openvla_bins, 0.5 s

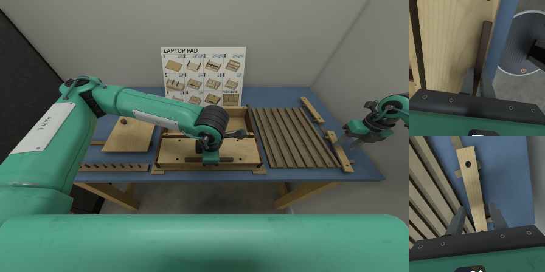R 582 38 565, 0 62 78, 98 16 -12, 46. L 18 85 502, 0 54 84, 0 84 -54, 13. Base. Head 0 52. Camera 505, 0 -62 -79

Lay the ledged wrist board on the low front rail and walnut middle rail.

128 128 128 128 128 128 107 128 129 129 128 128 128 60 128 128 128 128 128
